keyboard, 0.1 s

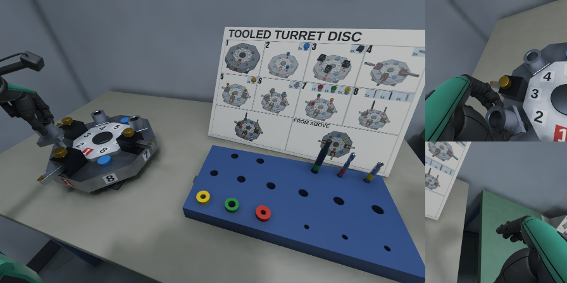R 473 81 86, -1 100 0, 67 0 74, 96, tips 15 -12 123, 21 106 124, 4 106 125, -13 107 122, -28 104 102. L -460 256 394, -1 100 0, 46 0 -89, 32, tips 14 -22 124, 23 -69 125, 5 -71 125, -10 -43 56, -22 -42 51. Base. Head 17 32. Camera 387, -3 64 76, 100 4 0

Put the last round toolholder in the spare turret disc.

L> d1 f2 q1 x15
